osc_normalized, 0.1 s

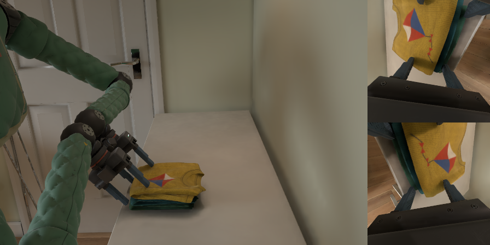R 464 -113 815, 63 -12 -77, 76 -12 64, 72. L 484 3 816, 63 -12 -76, -75 12 -65, 72. Base. Camera 493 -974 1314, 13 93 -34, 99 -15 -5

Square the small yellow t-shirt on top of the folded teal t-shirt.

[0.011, -0.002, -0.003, 0.000, 0.000, 0.000, -0.31, 0.011, -0.003, 0.001, 0.000, 0.000, 0.000, -0.31, 0.000, 0.000, 0.000]
